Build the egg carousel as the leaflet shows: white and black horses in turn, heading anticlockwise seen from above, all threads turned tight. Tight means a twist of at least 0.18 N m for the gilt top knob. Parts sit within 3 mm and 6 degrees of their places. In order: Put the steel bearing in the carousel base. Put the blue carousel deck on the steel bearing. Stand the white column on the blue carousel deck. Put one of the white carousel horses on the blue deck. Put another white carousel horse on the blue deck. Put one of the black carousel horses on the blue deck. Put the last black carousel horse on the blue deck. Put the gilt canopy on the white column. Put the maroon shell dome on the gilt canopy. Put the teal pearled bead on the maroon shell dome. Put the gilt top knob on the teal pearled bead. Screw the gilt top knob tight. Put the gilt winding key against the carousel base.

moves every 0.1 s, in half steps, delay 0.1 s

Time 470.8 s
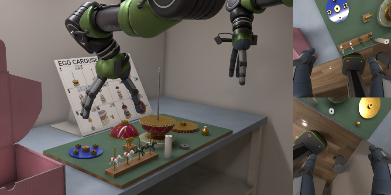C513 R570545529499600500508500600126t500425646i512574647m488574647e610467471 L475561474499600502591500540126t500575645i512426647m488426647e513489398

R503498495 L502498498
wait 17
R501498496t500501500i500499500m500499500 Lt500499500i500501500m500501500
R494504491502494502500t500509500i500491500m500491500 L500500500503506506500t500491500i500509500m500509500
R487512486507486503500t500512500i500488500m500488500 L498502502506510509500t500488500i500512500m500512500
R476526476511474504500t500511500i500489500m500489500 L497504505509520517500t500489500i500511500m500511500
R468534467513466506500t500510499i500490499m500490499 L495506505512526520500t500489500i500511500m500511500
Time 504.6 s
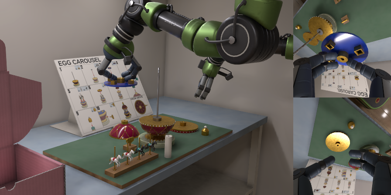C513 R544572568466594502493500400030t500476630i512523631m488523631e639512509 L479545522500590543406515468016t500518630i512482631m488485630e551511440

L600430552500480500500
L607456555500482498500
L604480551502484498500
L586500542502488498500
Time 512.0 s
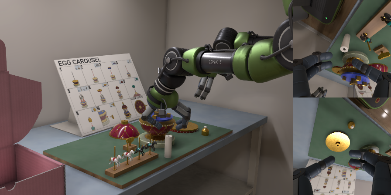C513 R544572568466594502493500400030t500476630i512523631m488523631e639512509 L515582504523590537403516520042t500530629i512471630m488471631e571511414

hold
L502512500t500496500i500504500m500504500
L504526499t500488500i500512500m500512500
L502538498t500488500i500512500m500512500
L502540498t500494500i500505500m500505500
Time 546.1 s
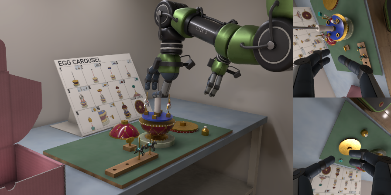C513 R555572581466594502493500400030t500476630i512523631m488523631e638512506 L501557498480585548522552417020t500499641i512462647m488462647e565512423

L440532431488582498500
L448548442488584498500
L457564452489584498500
L470582469489584498500
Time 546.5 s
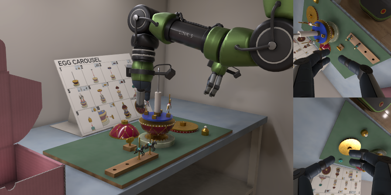C513 R555572581466594502493500400030t500476630i512523631m488523631e638512507 L493563489503588547485547413020t500499641i512462647m488462647e563513426

L482598479489580498500
L490602490490568500500
L495602493492552499500
L497592496496532501500
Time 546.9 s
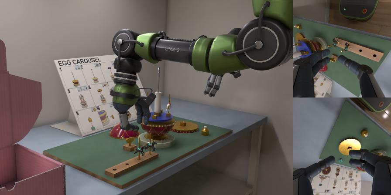C513 R555572581466594502493500400030t500476630i512523631m488523631e638512506 L489579485523590536449543425020t500499641i512462647m488462647e557513430

L500580498
L502566498
L504554497
L502534498
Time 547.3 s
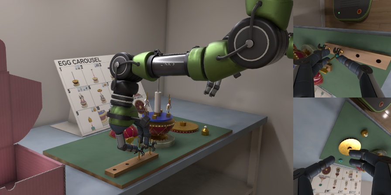C513 R555572581466594502493500400030t500476630i512523631m488523631e638512506 L489593485527591533442542430020t500499641i512462647m488462647e554512432

hold
hold
hold
hold
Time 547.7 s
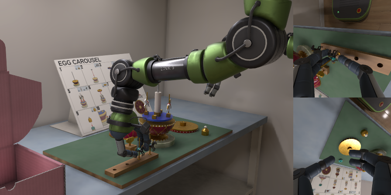C513 R555572581466594502493500400030t500476630i512523631m488523631e638512506 L489596485527591533442542430020t500499641i512462647m488462647e553512433

Lt500492494i500509500m500510500
hold
Li500509500
Lt500497498
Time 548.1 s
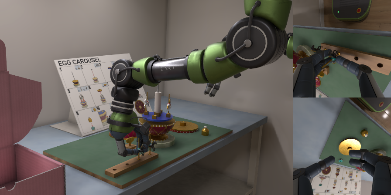C513 R555572581466594502493500400030t500476630i512523631m488523631e638512506 L489596485527591533442542430007t500493636i512468647m488469647e553512433

Lt500495498i500508500m500506499
Lt500493496i500510499m500508498
Lt500492495i500511498m500510497
Lt500491494i500512497m500511497
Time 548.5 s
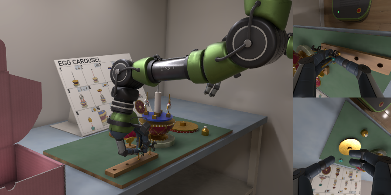C513 R555572581466594502493500400030t500476630i512523631m488523631e638512506 L489596485527591533442542430004t500492636i512470647m488470647e553512433

Lt500491493m500512497
Lt500490492
hold
hold
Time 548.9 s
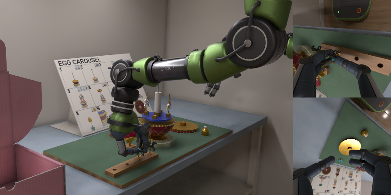C513 R555572581466594502493500400030t500476630i512523631m488523631e638512506 L489596485527591533442542430003t500491635i512470647m488470647e553512433

hold
L502482498
L502464500500498500500
L505442507502494500500
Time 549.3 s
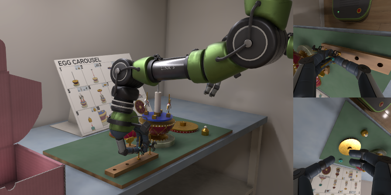C513 R555572581466594502493500400030t500476630i512523631m488523631e638512506 L489595485527591533442542430003t500491635i512470647m488470647e553512433

L509426519502486498500
L517416538504478497500
L526412556506472497500
L533416574508468497500
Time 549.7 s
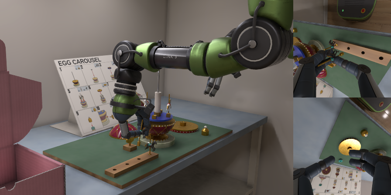C513 R555572581466594502493500400030t500476630i512523631m488523631e638512506 L491581491523590537451544425002t500490633i512470647m488470647e556512431

L537422585509468494500
L538430591509468494500
L540438595509468494500
L540452591507470495500
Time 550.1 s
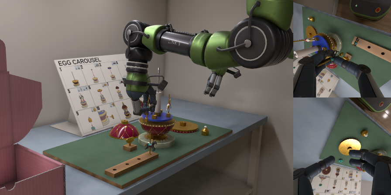C513 R555572581466594502493500400030t500476630i512523631m488523631e638512506 L497570504518588545465548420002t500490633i512470647m488470647e555512433

L537468585506474497500
L527492564504482497500
L518512544
L508514523
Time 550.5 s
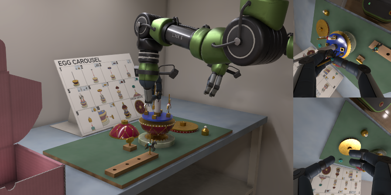C513 R555572582466594502493500400030t500476630i512523631m488523631e638512506 L502566519512586549478551417002t500490633i512470647m488470647e552512438

L503510508
hold
hold
hold
L502502498504502499500
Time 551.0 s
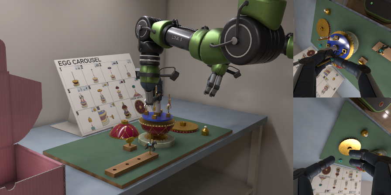C513 R555572581466594502493500400030t500476630i512523631m488523631e638512506 L502567520513586550478551417002t500490633i512470647m488470647e552512439

L502508498508502497500
L500512498511504494500
L500516498513504494500
L500514498513504494500
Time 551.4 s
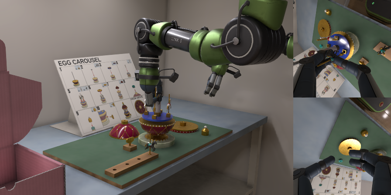C513 R555572581466594502493500400030t500476630i512523631m488523631e638512506 L502568520515584552478554419002t500490633i512470647m488470647e552512438

L502512498511504494500
L502510498
L502512500
L502510500
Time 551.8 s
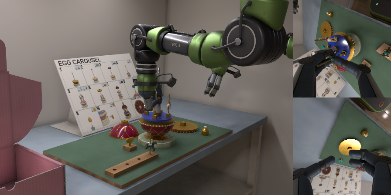C513 R555572581466594502493500400030t500476630i512523631m488523631e638512506 L502571520519580557478560423002t500490633i512470647m488470647e553512437

L502508500
hold
L500502498
hold
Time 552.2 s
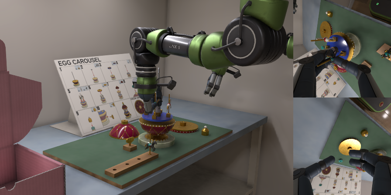C513 R555572581466594502493500400030t500476630i512523631m488523631e638512506 L502572520519580558478561423002t500490633i512470647m488470647e553512437

hold
L502500498
hold
L502504498
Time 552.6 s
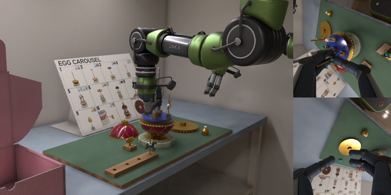C513 R555572581466594502493500400030t500476630i512523631m488523631e638512506 L502572520519580558478561423002t500489633i512470647m488470647e553512437

L502510498
L500512498500502500500
L496506501500508500500
L492502501500516500500
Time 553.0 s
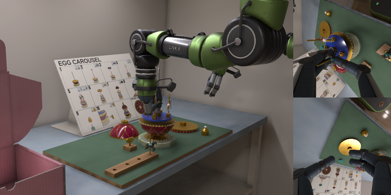C513 R555572581466594502493500400030t500476630i512523631m488523631e638512506 L502574520519580557478561423002t500489633i512470647m488470647e553512437

L488500502500526500500
L485500505500534500500
L481498507500540502500
L481498509500540502500
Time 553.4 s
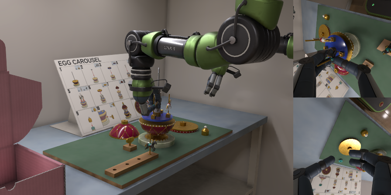C513 R555572581466594502493500400030t500476630i512523631m488523631e638512506 L500574521528579554466561428002t500489633i512470647m488470647e548511441

L483498509500538500500
L487498508500530500500
L491498506500524500500
L494498503
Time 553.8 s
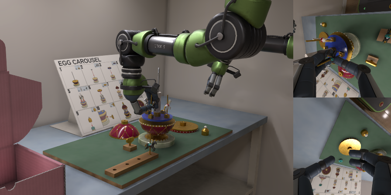C513 R555572581466594502493500400030t500476630i512523631m488523631e638512506 L498574523539579547452561437002t500489633i512470647m488470647e543509446

L498498500500508502500
hold
hold
L502498498500500500500
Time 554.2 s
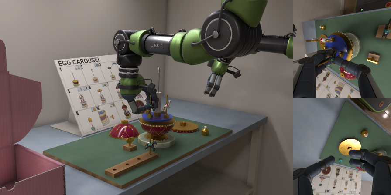C513 R555572581466594502493500400030t500476630i512523631m488523631e638512506 L497574523541580545448560439002t500489633i512470647m488470647e543509446

hold
Lt500509506i500492500m500492500
Lt500515509i500490500m500490500
Lt500515509i500489500m500490500
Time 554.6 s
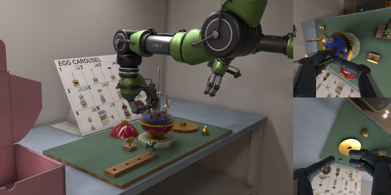C513 R555572581466594502493500400030t500476630i512523631m488523631e638512506 L497574523541580545448560439004t500490634i512469647m488469647e543509446

Lt500514508m500493500
Lt500501502i500499500m500499500
Lt500496498i500502499m500502500
Lt500493497
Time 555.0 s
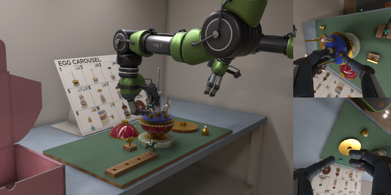C513 R555572581466594502493500400030t500476630i512523631m488523631e638512506 L497574523541580545448560439029t500506644i512459647m488460647e543509446

Li500502500
Lt500497499i500501500
hold
hold
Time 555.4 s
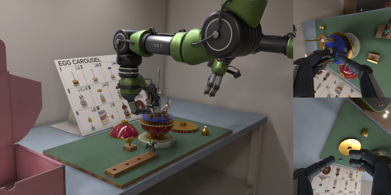C513 R555572581466594502493500400030t500476630i512523631m488523631e638512506 L497574523541580545448560439020t500499641i512462647m488462647e543509446

hold
hold
hold
L500482498
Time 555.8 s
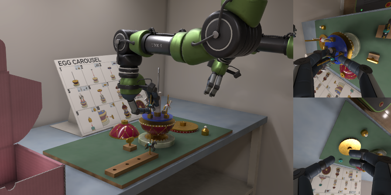C513 R555572581466594502493500400030t500476630i512523631m488523631e638512506 L497574523541580545448560439019t500499641i512462647m488462647e543509446

L500462498
L500438498
L499424494
L483426474498500500500
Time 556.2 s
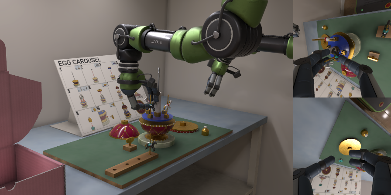C513 R555572581466594502493500400030t500476630i512523631m488523631e638512506 L497567523541580545448560439019t500499641i512462647m488462647e543509446

L469442450496500503500
L460488430495498505500
L462534417491498510500
L473570413488498512500
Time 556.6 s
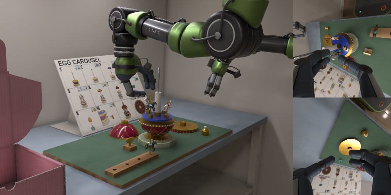C513 R555572581466594502493500400030t500476630i512523631m488523631e638512506 L492560515539581543448558438019t500499641i512462647m488462647e544510443

L492584414484498515500
L523586421484498515500
L547584431484496515500
L552580451488498512500
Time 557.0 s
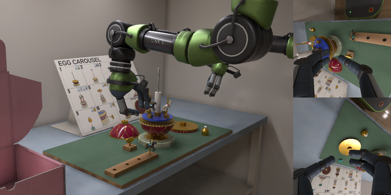C513 R555572581466594502493500400030t500476630i512523631m488523631e638512506 L490573502533587537445550433019t500499641i512462647m488462647e548511438

L543578466493498509500
L526574483
L511570492498500502500
L504562497
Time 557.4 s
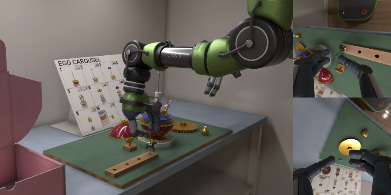C513 R555572581466594502493500400030t500476630i512523631m488523631e638512506 L497586495527590533443543430019t500499641i512462647m488462647e555512432

L502550500
L502530500
hold
L502502498
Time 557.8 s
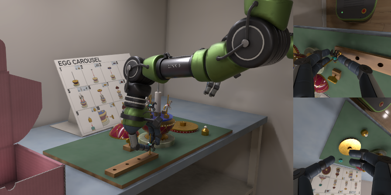C513 R555572581466594502493500400030t500476630i512523631m488523631e638512506 L498596495527591533442542430019t500499641i512462647m488462647e554512434

hold
hold
hold
Lt500492494i500510500m500510500
hold
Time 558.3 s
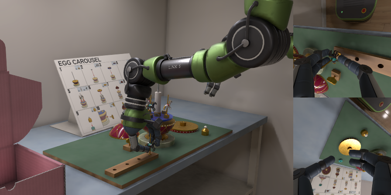C513 R555572581466594502493500400030t500476630i512523631m488523631e638512506 L498596495527591533442542430019t500498641i512462647m488462647e554512434

hold
Lt500496497i500505499m500505499
Lt500495496i500508499m500507499
Lt500493495i500510499m500510498
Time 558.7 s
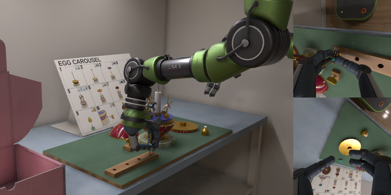C513 R555572581466594502493500400030t500476630i512523631m488523631e638512506 L498596495527591533442542430006t500493636i512470647m488470647e554512434

Lt500492494i500511498m500512497
Lt500491494i500511498m500512497
Lt500490493i500512497m500512497
Lt500489493
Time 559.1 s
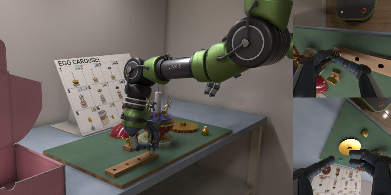C513 R555572581466594502493500400030t500476630i512523631m488523631e638512506 L498596495527591533442542430004t500492635i512470647m488471647e554512434

hold
hold
L500482498
L500462498
